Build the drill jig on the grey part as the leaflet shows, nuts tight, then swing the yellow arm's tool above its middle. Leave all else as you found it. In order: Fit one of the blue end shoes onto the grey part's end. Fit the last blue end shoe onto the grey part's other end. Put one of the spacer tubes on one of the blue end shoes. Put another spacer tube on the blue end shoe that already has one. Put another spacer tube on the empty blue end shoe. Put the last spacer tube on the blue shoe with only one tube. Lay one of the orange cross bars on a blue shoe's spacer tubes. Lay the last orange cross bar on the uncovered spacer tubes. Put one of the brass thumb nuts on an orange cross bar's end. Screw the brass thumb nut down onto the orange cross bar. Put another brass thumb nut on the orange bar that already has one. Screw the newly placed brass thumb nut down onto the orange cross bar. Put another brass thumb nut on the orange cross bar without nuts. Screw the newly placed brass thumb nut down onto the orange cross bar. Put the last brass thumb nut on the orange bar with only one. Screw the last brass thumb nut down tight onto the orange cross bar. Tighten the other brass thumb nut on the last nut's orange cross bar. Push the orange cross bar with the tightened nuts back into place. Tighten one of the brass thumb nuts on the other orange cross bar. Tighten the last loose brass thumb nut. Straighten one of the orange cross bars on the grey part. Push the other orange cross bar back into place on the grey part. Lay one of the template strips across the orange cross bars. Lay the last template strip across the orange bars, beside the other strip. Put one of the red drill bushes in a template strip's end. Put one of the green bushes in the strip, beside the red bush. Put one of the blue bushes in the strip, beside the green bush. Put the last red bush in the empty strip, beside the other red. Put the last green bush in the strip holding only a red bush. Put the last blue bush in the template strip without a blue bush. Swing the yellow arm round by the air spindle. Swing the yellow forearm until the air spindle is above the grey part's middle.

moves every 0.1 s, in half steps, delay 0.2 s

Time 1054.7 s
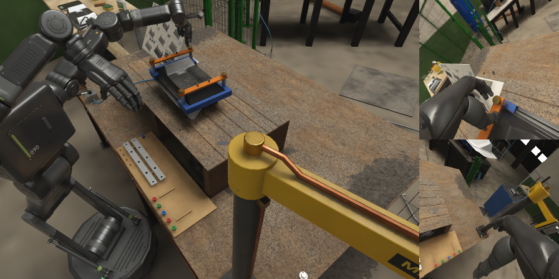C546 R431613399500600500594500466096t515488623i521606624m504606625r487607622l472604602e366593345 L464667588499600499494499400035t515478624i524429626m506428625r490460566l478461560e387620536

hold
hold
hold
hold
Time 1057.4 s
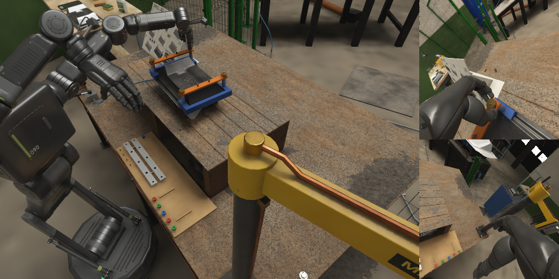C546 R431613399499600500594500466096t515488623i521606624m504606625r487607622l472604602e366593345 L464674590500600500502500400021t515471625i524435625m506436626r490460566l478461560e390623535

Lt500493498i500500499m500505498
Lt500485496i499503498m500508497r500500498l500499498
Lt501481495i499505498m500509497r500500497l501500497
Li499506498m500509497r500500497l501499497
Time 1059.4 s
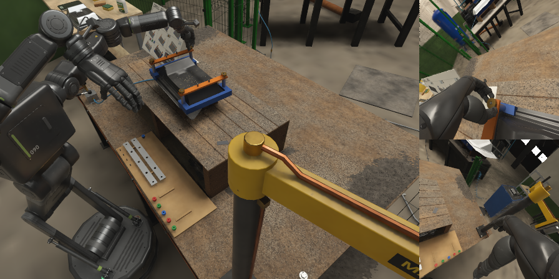C546 R431613399499600500594500466096t515488623i521606624m504606625r487607622l472604602e366593345 L464674590499600500462499408018t517469625i524435625m506437626r490458556l478458551e378630544

L497496497500516500500e493526508
L499498497500512500500
L497498497500510500500
L497496497500512500500
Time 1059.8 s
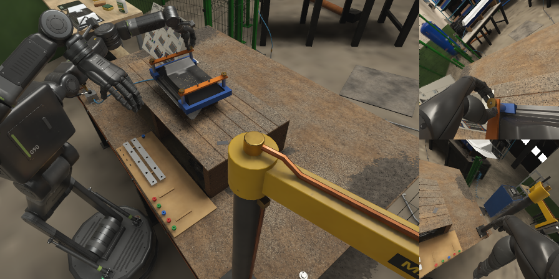C546 R431612399500600500594500466096t515488623i521606624m504606625r487607622l472604602e366592345 L464674590499600500450499413018t517469625i524436625m506438625r490457556l478458551e376635546

L497498497500516500500t499479493
L498498495500524500500
L498496495500530500500
L497496497500534500500
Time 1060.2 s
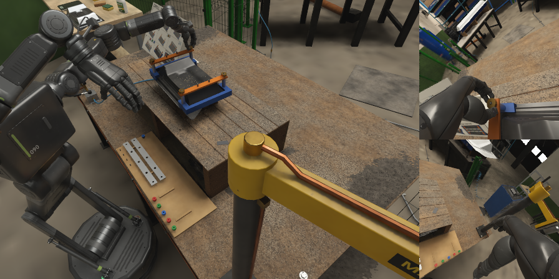C546 R431613399500600500594500466096t515488623i521606624m504606625r487607622l472604602e366592345 L464674590499600500440499420018t516469625i524435625m506437625r490457556l478458551e374635547

L497496497501534498500
L497496497501534498500
L498496495500534500500
L498496495500534500500
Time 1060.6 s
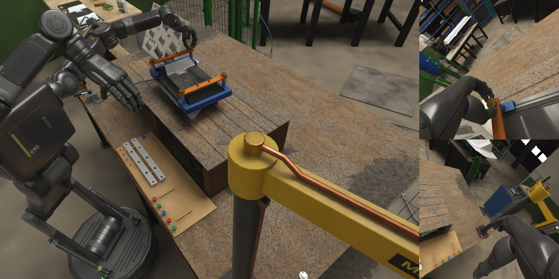C546 R431613399500600500594500466096t515488623i521606624m504606625r487607622l472604602e366592345 L464674590500600500423500436018t516469625i524435625m506437626r490457556l478458551e371633547

L498496495498534499500
L498496495498534499500
L498498495500534500500
L498496495500534500500
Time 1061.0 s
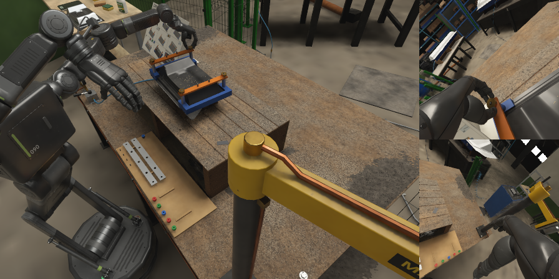C546 R431613399500600500594500466096t515488623i521606624m504606625r487607622l472604602e366592345 L464674590499600499410499456018t516469625i524435625m506437626r490457556l478458551e371636548

L498496495500534500500
L497494497501534498500e547558483
L498496495501528498500e553562479
L496498492500516500500
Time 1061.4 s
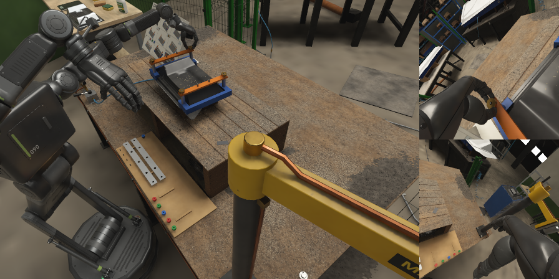C546 R431613399500600500594500466096t515488623i521606624m504606625r487607622l472604602e366593345 L464673590500600500402500479018t516469625i524436625m506437625r490457556l478458551e377643546

hold
hold
hold
Lt500483495i499507498m500509496
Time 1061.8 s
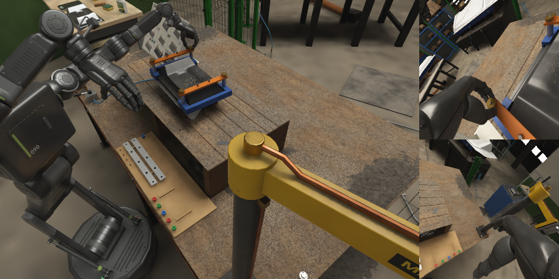C546 R431613399499600500594500466096t515488623i521606624m504606625r487607622l472604602e366593345 L464674590500600500401500486018t515469625i524436625m506437625r490457556l478458551e381648544

Lt500494499i500503500m500504499
Lt500501500i500499500m500499500
Li500499500
Lt501501500i500498500m500499500
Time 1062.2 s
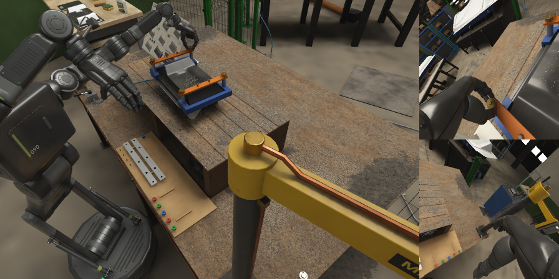C546 R431613399500600500594500466096t515488623i521606624m504606625r487607622l472604602e366593345 L464673590500600500401500487021t515471625i524434625m506435626r490457556l478458551e381648544

L495498496t501502500i500498500m500499500
Lt501506500i500495500m500496500r500500501l500500501
Lt500508499i500493500m500492499r500501502l501502503
Lt500505499i500496500m500494499r500502506l501503504
Li500499500r500501504l500501504
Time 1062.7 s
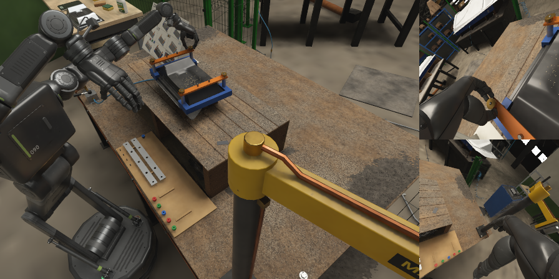C546 R431613399499600500594500466096t515488623i521606624m504606625r487607622l472604602e366593345 L464673590500600500401500486029t515475625i524430625m506432626r490457557l478458552e381648544

Lm501500500l500500503
Lr500500502l500500503
Lm500501500
Lr500500502
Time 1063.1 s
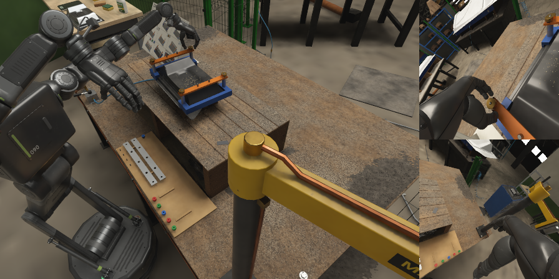C546 R431613399500600500594500466096t515488623i521606624m504606625r487607622l472604602e366593345 L464673590500600500401499486036t515479624i524428625m507427625r490459562l478460557e381648544

Lr500500502l501500501
L495494496r500500502
L495488496500498500500
L494486498500488500500r500501501l500501501e482484508
L495488496500476500500r500501501e455454517
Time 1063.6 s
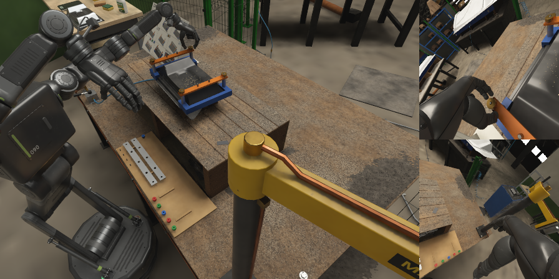C546 R431613399500600500594500466096t515488623i521606624m504606625r487607622l472604602e366593345 L464673590500600500401500486036t515479624i524428625m506428625r490459565l479460559e381648544

L495490496500468500500e449436517
L496494494500464500500
L498498495500466500500
L500500496501466498500
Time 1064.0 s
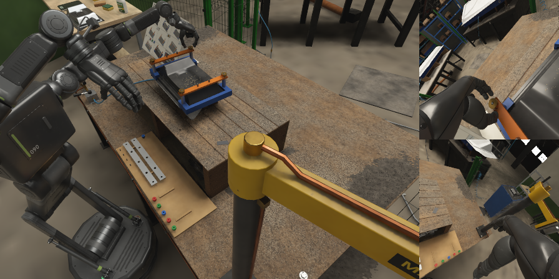C546 R431612399500600500594500466096t515488623i521606624m504606625r487607622l472604602e366592345 L463671590499600500406499466036t515479624i524428625m506428625r490460566l478461560e373637547

L499498497501466498500
L499498497500466500500
L497496497500466500500
L498498495500466500500
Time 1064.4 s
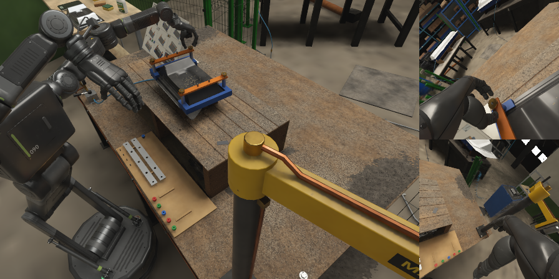C546 R431613399499600500594500466096t515488623i521606624m504606625r487607622l472604602e366592345 L464671590500600500417500445036t515479624i524428625m506428625r490460566l478461560e371634547

L497496497500466500500
L499498497500466500500e513502494
L499498497500466500500
L497498497502466501500
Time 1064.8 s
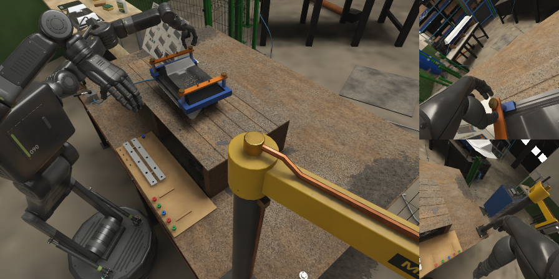C546 R431613399500600500594500466096t515488623i521606624m504606625r487607622l472604602e366592345 L464671590500600499432499426036t515479624i524428625m506428625r490460566l478461560e373633547

L497498497500466500500
L496498499500466500500
L496498499500466500500
L497496497500466500500
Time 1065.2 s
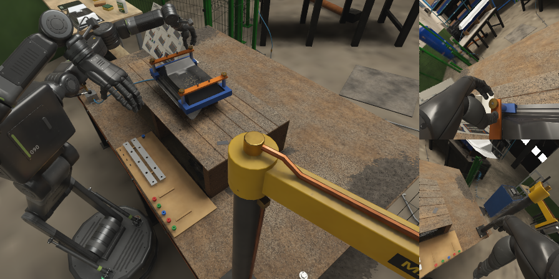C546 R431613399500600500594500466096t515488623i521606624m504606625r487607622l472604602e366592345 L464671590500600499452499412036t515479624i524428625m506428625r490460566l478461560e376632545

L498496495500466500500
L497496497500466500500
L497496497502466501500
L496496499502466501500
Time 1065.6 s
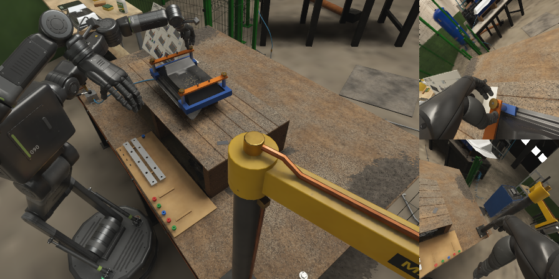C546 R431613399500600500594500466096t515488623i521606624m504606625r487607622l472604602e366592345 L464671590500600499474499403036t515479624i524428625m506428625r490460566l478461560e381627542

L499496497500466500500
L497498497500468500500
L497498497500478500500
hold
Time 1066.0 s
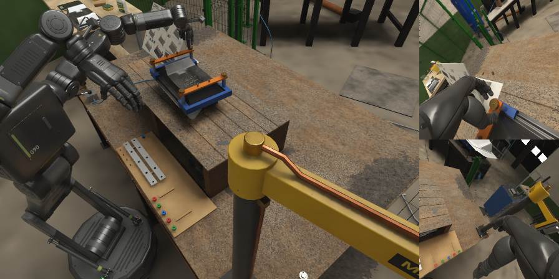C546 R431613399500600500594500466096t515488623i521606624m504606625r487607622l472604602e366592345 L464671590500600500498500400036t515479624i524428625m506428625r490460566l478461560e388623536

hold
hold
hold
hold
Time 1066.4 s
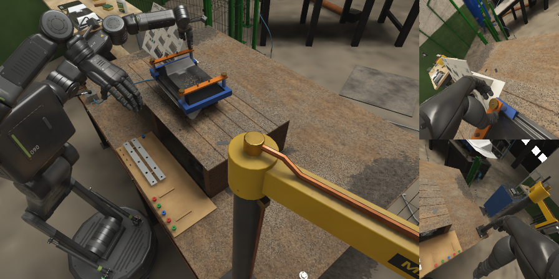C546 R431613399499600500594500466096t515488623i521606624m504606625r487607622l472604602e366593345 L464671590500600500502500400036t515479624i524428625m506428625r490460566l478461560e390622535

hold
L494496498
hold
hold
hold
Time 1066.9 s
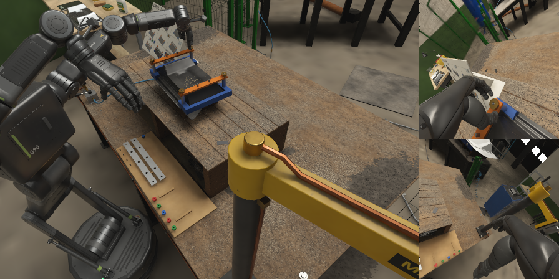C546 R431613399499600500594500466096t515488623i521606624m504606625r487607622l472604602e366593345 L464671590500600500502500400036t515479624i524428625m506428625r490460566l478461560e389622536

L501502498
L503506499
L503508499
L499508497
L497504497
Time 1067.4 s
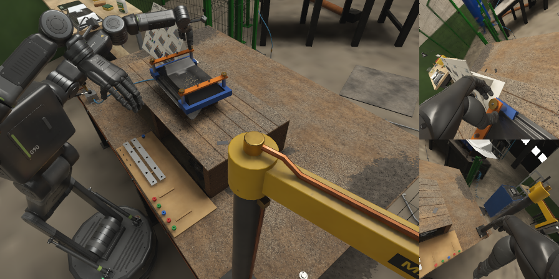C546 R431613399499600500594500466096t515488623i521606624m504606625r487607622l472604602e366593345 L464672590500600500502500400036t515479624i524428625m506428625r490460566l478461560e391623535

hold
hold
Lt500498500i500503500m500503500
Lt500492500i500508500m500508500
Lt500489500i500511500m500511500
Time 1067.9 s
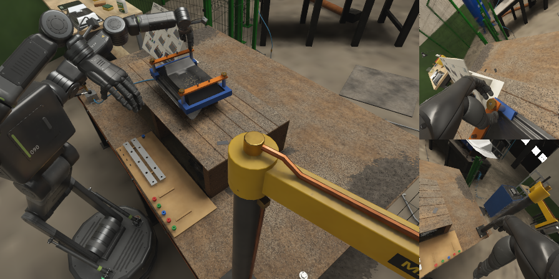C546 R431613399499600500594500466096t515488623i521606624m504606625r487607622l472604602e366593345 L465674590500600500502500400036t515479624i524428625m506428625r490460566l478461560e391623535

Lt500498500i500501500m500501500
Lt500493498i499503499m500503498r500500499l500499498
Lt501486496i498506498m500506497r500500497l501500497
Lt502482494i499509497m500509496l501499497
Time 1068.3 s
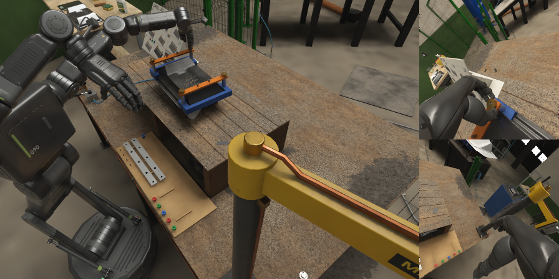C546 R431613399499600500594500466096t515488623i521606624m504606625r487607622l472604602e366593345 L465674590500600500502500400022t515472624i524435625m506435625r490460566l478461559e391623535

Lm500508497r500500497l501499497
Lt502483495i499509497m500509497r500500497
L496496499r500500497l500500498
Lr500500497l500500498
Lt502482495l500500498
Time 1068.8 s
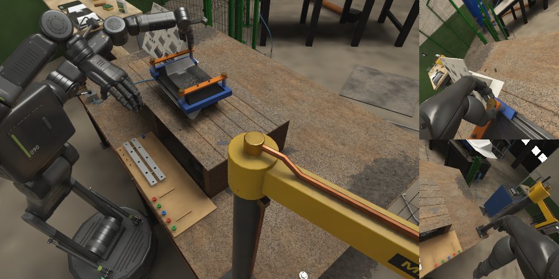C546 R431613399499600500594500466096t515488623i521606624m504606625r487607622l472604602e366593345 L465674590500600500502500400019t515470624i524437625m507436625r490460561l479460555e391623535

L496496499500508500500m499508497r500499497l500499498
L496496499500520500500
L496496499501530498500
L497496497501534498500r500499499l500499499
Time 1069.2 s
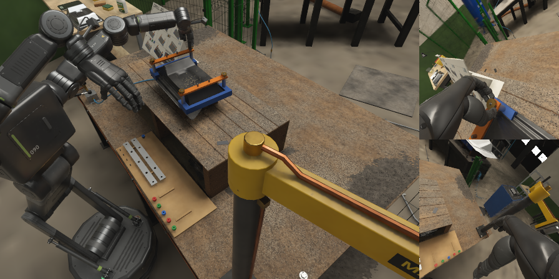C546 R431613399499600500594500466096t515488623i521606624m504606625r487607622l472604602e366593345 L465674590499600500498500400018t515470624i524437625m506436625r490459558l478459552e389624537

L497498497500534500500
L496498499500534500500
L497496497500534500500t500483494r499499499
L497496497500534500500t499486495i499507498m500507497
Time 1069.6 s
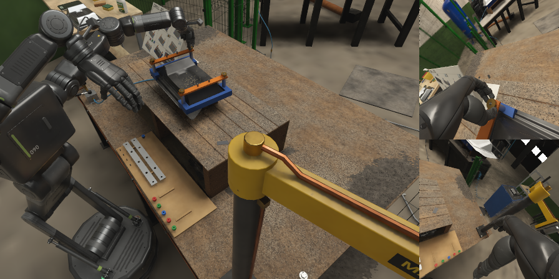C546 R431613399499600500594500466096t515488623i521606624m504606625r487607622l472604602e366593345 L464674590500600500475500403018t517470624i524437625m505437625r490458557l478458551e381628542

L497498497500534500500t499485495r500499499e477530515
L497498497501534498500
L497496497501534498500
L500496496500534500500
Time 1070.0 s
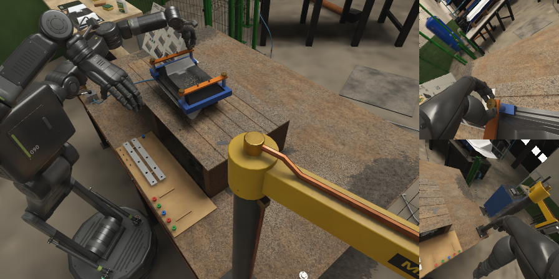C546 R431613399499600500594500466096t515488623i521606624m504606625r487607622l472604602e366593345 L464674590500600500453500412018t516470624i524437625m505437625r490458556l478458551e376635546

L499496497500534500500
L497496497500534500500
L497496497500534500500t500482494i498507498m501508497
L499496497500534500500
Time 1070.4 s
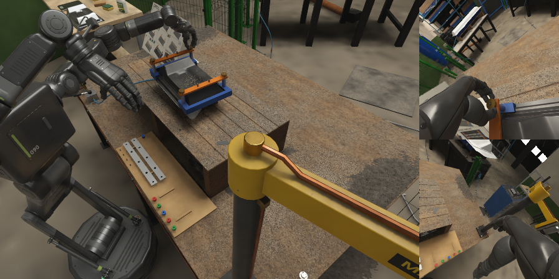C546 R431612399500600500594500466096t515488623i521606624m504606625r487607622l472604602e366593345 L464674590500600500433500426018t516470624i524438625m505437625r490457556l478458551e373636547

L499496497501534498500
L499496497501534498500
L499496497500534500500
L499498497500534500500
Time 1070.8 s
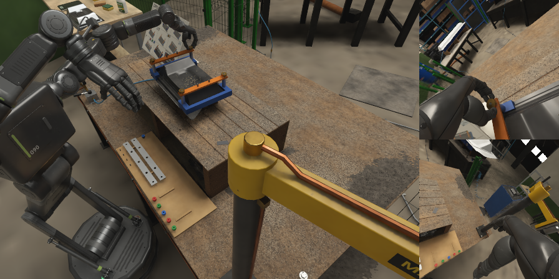C546 R431613399500600500594500466096t515488623i521606624m504606625r487607622l472604602e366593345 L464674590500600500417500444018t516470624i524437625m506437625r490457556l478458551e372636547

L500496496500534500500
L500496496500534500500
L499496497500534500500
L496496499500534500500e549560482
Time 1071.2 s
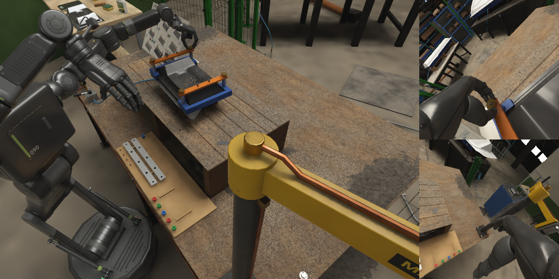C546 R431613399500600500594500466096t515488623i521606624m504606625r487607622l472604602e366593345 L464674590500600500406500465018t516470624i524437625m506437625r490457556l478458551e375640547

L496498494500526500500e551548478
L497498490500514500500
hold
hold
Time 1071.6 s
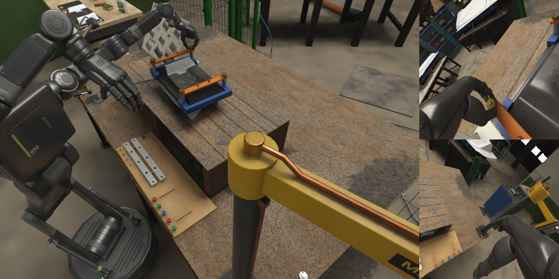C546 R431613399500600500594500466096t515488623i521606624m504606625r487607622l472604602e366593345 L465674590500600500401500485018t516470624i524437625m506437625r490457556l478458551e382649544

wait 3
Lt499490497i499504499m500505498
Lt500499500i500501500m500501500
Lt500501500i500499500m500499500
Lt500501500i500498500m500499500
Lt500502500i500498500m500498500
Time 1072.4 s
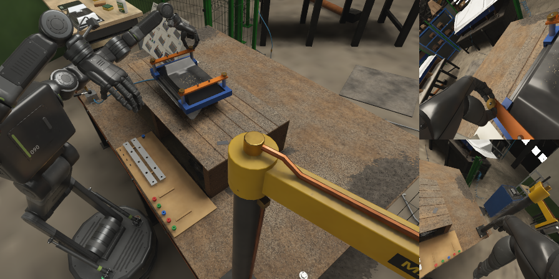C546 R431613399499600500594500466096t515488623i521606624m504606625r487607622l472604602e366593345 L465674590500600501401500486022t516472624i524435625m506434625r490457556l478458551e382649544

Lt500502500i500498500m500498500
Lt500506500i500494500m500494500r500502502l500501501
Lm500494499r500502506l501502505
Lt499504500m500496500r500501505l500501503
Lm500499500r500500503l501502503
Lr500500502l501502503
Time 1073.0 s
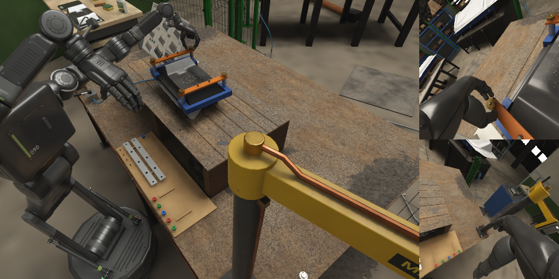C546 R431613399500600500594500466096t515488623i521606624m504606625r487607622l472604602e366593345 L465674590500600500401500486034t516477624i524429625m506428625r490459560l478460554e382649544

Lr500500502
Lr500500502l500500502
Lr500500502
L495494496r500500502l500500501
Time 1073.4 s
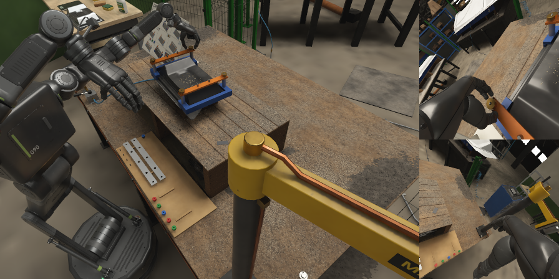C546 R431613399500600500594500466096t515488623i521606624m504606625r487607622l472604602e366593345 L465674590500600500401500486035t515478624i524429625m506428625r490459563l479462558e382649544

L495490496r500500502l500500501
L494488498500496500500
L494488498500484500500l500499501e491500501
L495490496500472500500e485502507
Re502502507 L496494494500466500500e485512505
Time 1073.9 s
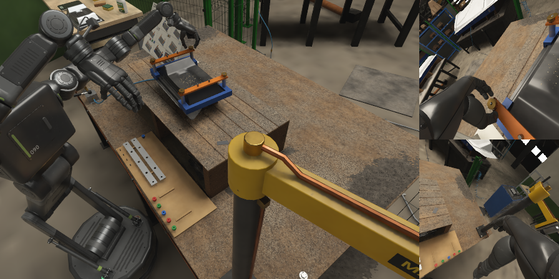C546 R431613399500600500594500466096t515488623i521606624m504606625r487607622l472604602e366593345 L464672590500600500401500483035t515478624i524429625m506428625r490459565l479462559e382648544

L498496495500466500500
L497496497500466500500
L498498495501466498500
L498498495500466500500
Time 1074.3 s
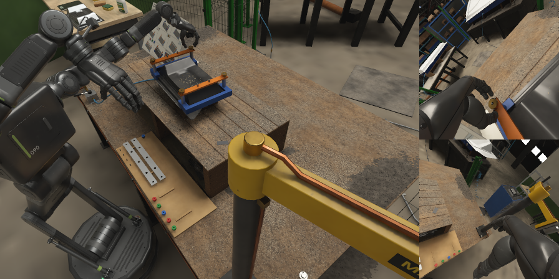C546 R431612399500600500594500466096t515488623i521606624m504606625r487607622l472604602e366593345 L464671590500600500408500461035t515478624i524429625m506428625r490459566l478461560e380651545

L497500497500466500500
L496496499500466500500
L495498496500466500500
L497496497500466500500
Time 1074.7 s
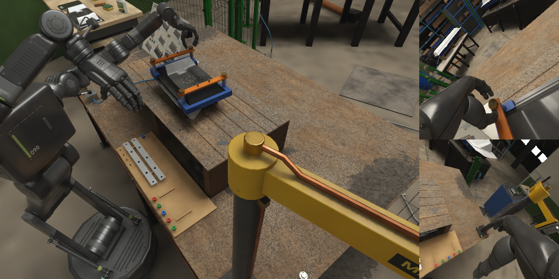C546 R431613399499600500594500466096t515488623i521606624m504606625r487607622l472604602e366593345 L464671590500600500420500440035t515478624i524429625m506428625r490459566l479461560e380654545

L497498497500466500500
L497498497500466500500e502480501
L497498497500466500500
L497498497500466500500
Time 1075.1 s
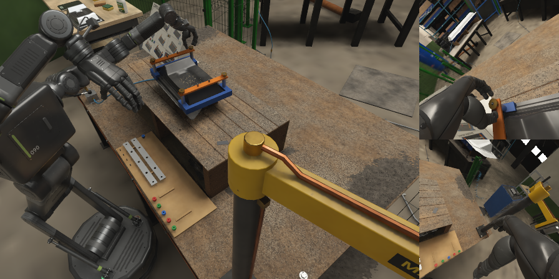C546 R431613399500600500594500466096t515488623i521606624m504606625r487607622l472604602e366593345 L464671590500600500437500423035t515478624i524429625m506428625r490459566l479461560e380650545

L497500497500466500500
L497498497502466501500
L497498497502466501500
L499498497500466500500
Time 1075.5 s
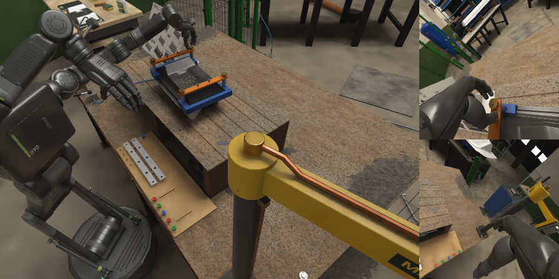C546 R431613399500600500594500466096t515488623i521606624m504606625r487607622l472604602e366593345 L464671590500600500457500410035t515478624i524429625m506428625r490459566l479461560e385652542

L499498497500466500500
L497498497500466500500
L497498497502466501500
L497498497502466501500
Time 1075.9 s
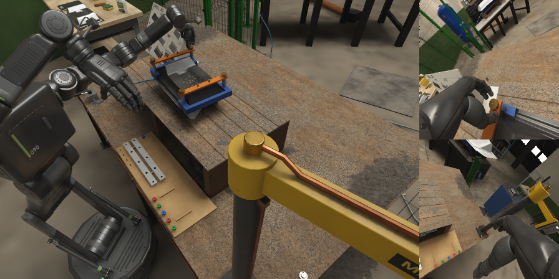C546 R431613399500600500594500466096t515488623i521606624m504606625r487607622l472604602e366593345 L465671590500600500480500402035t515478624i524429625m506428625r490459566l479461560e392654537

L497496497499472502500
L496496499500484500500
hold
hold
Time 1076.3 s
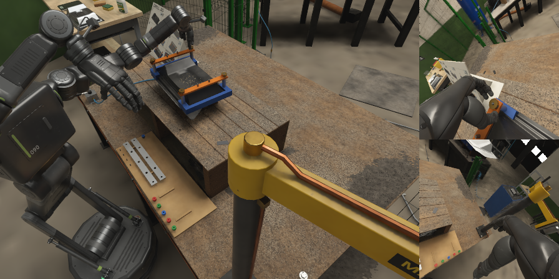C546 R431613399499600500594500466096t515488623i521606624m504606625r487607622l472604602e366593345 L465671590500600499501499400035t515478624i524429625m506428625r490459566l479461560e398652533

hold
L499500497
L501504498
L501508498
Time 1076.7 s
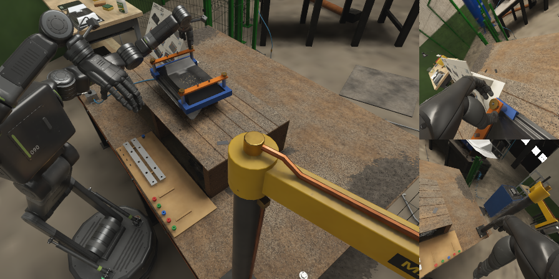C546 R431613399499600500594500466096t515488623i521606624m504606625r487607622l472604602e367593345 L464672590500600500502500400035t515478624i524429625m506428625r490459566l479461560e398653533

L499508497
hold
L496500499
hold
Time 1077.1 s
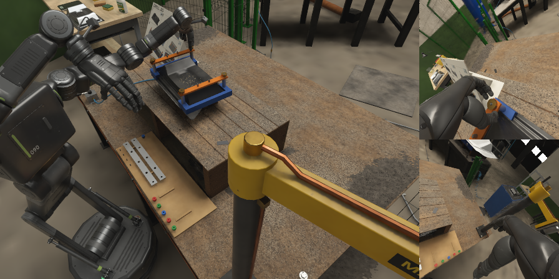C546 R431613399499600500594500466096t515488623i521606624m504606625r487607622l472604602e366593345 L465674590500600500502500400035t515478624i524429625m506428625r490459566l479461560e398653533

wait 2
Lt500495500i500505500m500505500
Lt500490500i500511500m500511500
Lt500499500i499500500m500501500
Lt501492498i499503499m500503498r500500499l500500499
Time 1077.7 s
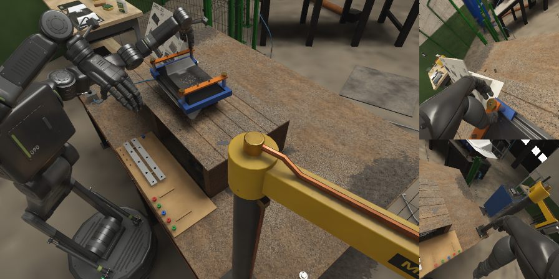C546 R431613399499600500594500466096t515488623i521606624m504606625r487607622l472604602e367593345 L465674590500600500502500400029t515476624i524432625m506431625r490459566l479461560e398653533

Lt501485496i499506498m500506497r500500497l501500497
Lt502480494i499510497m500510497
Li499508498r500500497l501499497
Lt502483495r500500497
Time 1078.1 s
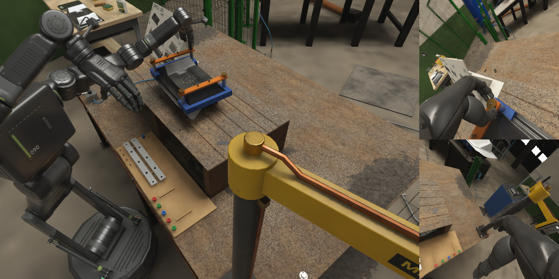C546 R431613399499600500594500466096t515488623i521606624m504606625r487607622l472604602e366593345 L465674590500600500502500400019t515470623i524437625m506435624r490459564l479461558e398653533

Ll500500498
Lr500500497l500500498
Ll500500498
Lr499499497l500499498
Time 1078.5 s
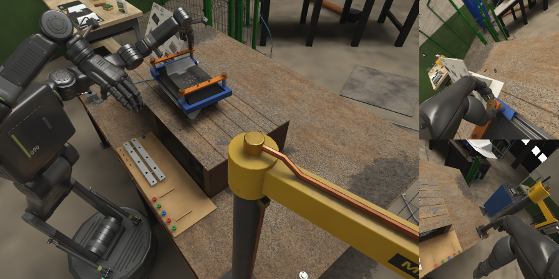C546 R431613399499600500594500466096t515488623i521606624m504606625r487607622l472604602e366593345 L465674590500600500502500400018t515469624i524437625m506435625r491459560l479460555e398653533

hold
L496496499500502500500
L496496499500514500500r500499498l500499498
L496498499500526500500
